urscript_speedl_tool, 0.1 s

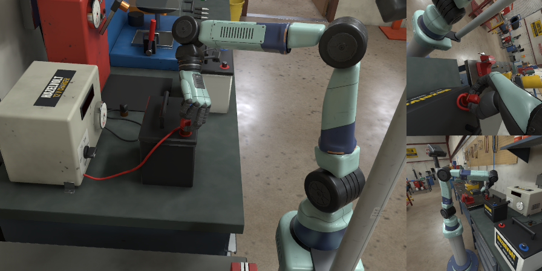R -4 617 874, -34 92 -17, 57 7 -82, 14, tips 12 31 124, 23 60 124, 6 60 124, -10 43 55, -22 42 51. Camera 824, 4 60 80, 100 -6 0

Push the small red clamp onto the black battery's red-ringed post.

speedl(in_tool([0.012, 0.002, 0.020, 0.00, 0.00, 0.00]), a=5)
rq_move(255)
set_thumb([0.000, 0.000, 0.000])
set_index([0.000, 0.000, 0.000])
set_middle([0.000, 0.000, 0.000])
set_ring([0.000, 0.000, 0.000])
set_little([0.000, 0.000, 0.000])
